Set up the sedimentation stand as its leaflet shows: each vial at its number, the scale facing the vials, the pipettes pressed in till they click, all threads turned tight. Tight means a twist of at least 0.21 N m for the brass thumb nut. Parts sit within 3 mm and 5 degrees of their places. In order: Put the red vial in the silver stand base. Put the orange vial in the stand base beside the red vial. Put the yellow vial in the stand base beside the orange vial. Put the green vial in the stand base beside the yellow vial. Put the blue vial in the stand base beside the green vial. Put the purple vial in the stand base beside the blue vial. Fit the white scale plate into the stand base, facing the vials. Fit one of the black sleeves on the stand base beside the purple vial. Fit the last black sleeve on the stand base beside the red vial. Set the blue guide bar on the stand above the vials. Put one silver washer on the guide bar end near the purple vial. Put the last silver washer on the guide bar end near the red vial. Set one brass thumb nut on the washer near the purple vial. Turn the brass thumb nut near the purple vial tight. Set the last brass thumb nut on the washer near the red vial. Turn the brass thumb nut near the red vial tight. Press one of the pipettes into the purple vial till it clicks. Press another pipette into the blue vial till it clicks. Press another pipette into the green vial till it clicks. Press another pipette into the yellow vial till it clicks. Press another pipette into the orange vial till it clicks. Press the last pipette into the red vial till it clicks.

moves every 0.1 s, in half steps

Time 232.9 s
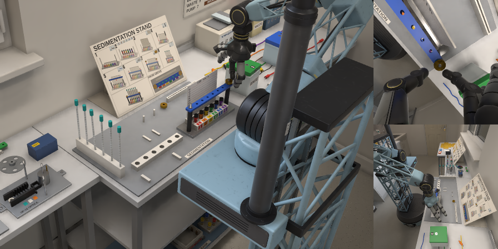C537 R562754664500600500481500598031t500471676i530624657m500525677r470622660e637631593

R467502510500474500500m500498500e491520523
R462502496500464500500m500503500e491518521
R478502497502460500500m500504501e499514512
R496502498500446500500m500503500e512524505
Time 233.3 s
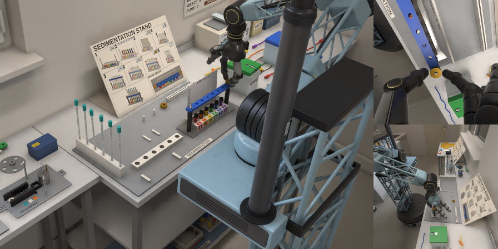C537 R557754664500600500457500590032t500471676i530624657m500526678r470622660e636634596

R500502498500426500500
R500500498500418500500m500501500e520532501
R498500500500432500500
R500500500500452500500
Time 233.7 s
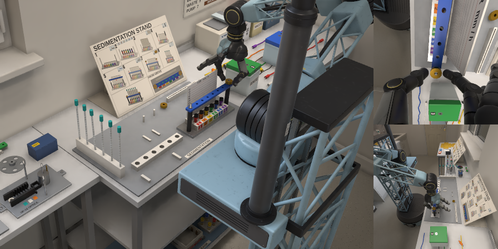C537 R557754664500600500418500558033t500471676i530624657m500528678r470622660e640640597

R500500500500476500500
hold
hold
hold
R498500502t500502500m500498500r500503497e502506502
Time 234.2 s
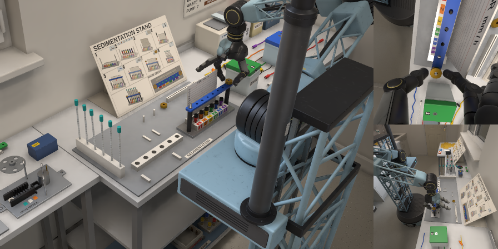C537 R557754664500600500415500552033t500471676i530624657m500528678r470622660e640641597

R498502504t500504500m500496500e502508504
R498502504500502500500t500504500
Rt500504500m500496500
Rt500499500m500496500
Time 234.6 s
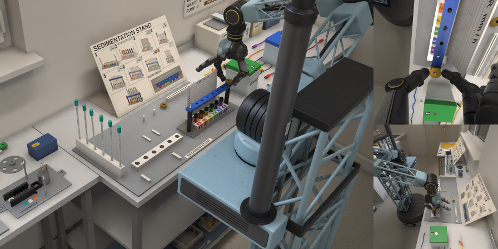C537 R557755664500600500415500553027t500473676i530624657m500524678r470621660e640642598

R500500500500502500500m500496500
R500500500500504500500t500504499m500496499r500503497
R500500500500506500500t500513496i500495504m500486494r500500499
Rt500516495i500493506m500480492r500496503
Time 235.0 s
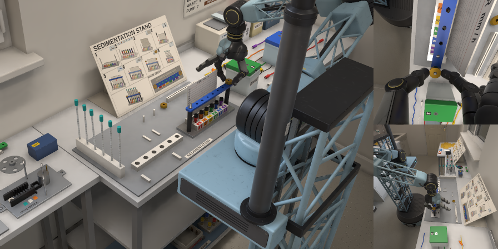C537 R557755664500600500417500555024t500474676i530623658m500522677r470620661e640641597

Rt500509497i500492506m500488496r500493505
Rt500511497i500492506m500486495r500494504
Rt500513496i500492506m500483494r500497502
Ri500492505
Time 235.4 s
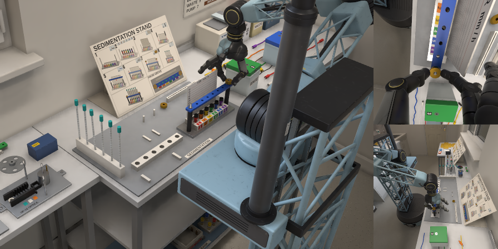C537 R557755664500600500417500556023t500474676i530613666m500521677r470606671e640641597

R500500500500514500500i500492505m500481493r500502499
R500500500500538500500t500515494i500492505m500478491e494488498
R500500502500556500500t500517494i500492505m500475490
R500500502500564500500t500519493i500492505m500473488e486478499
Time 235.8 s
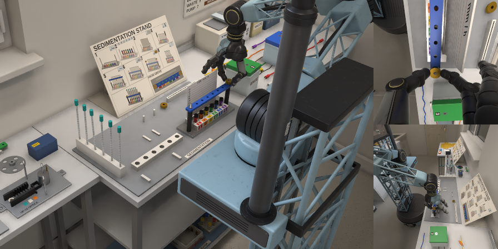C537 R557755665500600500431500573022t500475675i530604672m500520677r470608671e639639597

R500498500500566500500i500492504
R498500500500564500500e486476497
R500500500500560500500
R500498500500552500500e488482499
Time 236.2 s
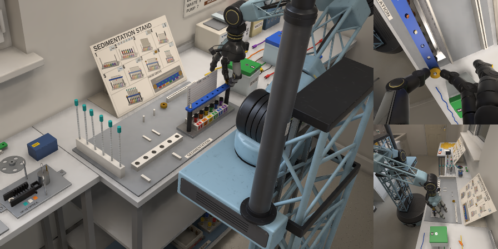C537 R557755665500600500469500595021t500475675i530596676m500520677r470608670e635634597

R500500500500544500500
R500500502500542500500e488486499
R500498500500542500500
R500500500500542500500e488484499
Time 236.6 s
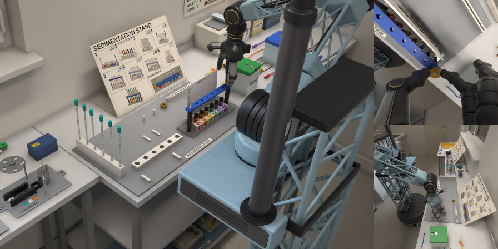C537 R557755665500600500500500600021t500475675i530596676m500520677r470608670e633631596

R500500500500538500500
R500498500500532500500
R500498500500522500500e492494500
hold
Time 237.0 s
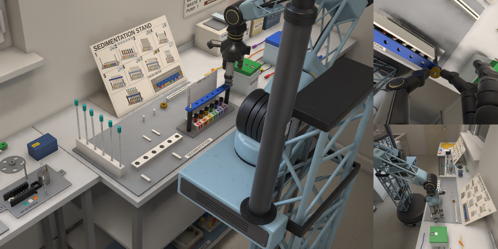C537 R557755665500600500522500598021t500475675i530596676m500520677r470608670e631628596

hold
hold
R500500500500510500500
R500500500500520500500
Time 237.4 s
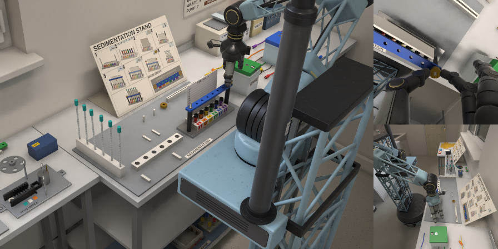C537 R557755665500600500525500597021t500475675i530596676m500520677r470608670e630628596

R500500500500524500500
R500500500500524500500e492494500
R500498500500524500500
R500498500500524500500
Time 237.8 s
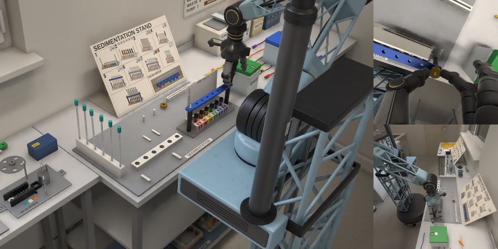C537 R557755665500600500540500591021t500475675i530596676m500520677r470608670e629626596

R500500500500526498500
R500500500500526498500e490492501
R500500500500524500500
R500500500500522500500
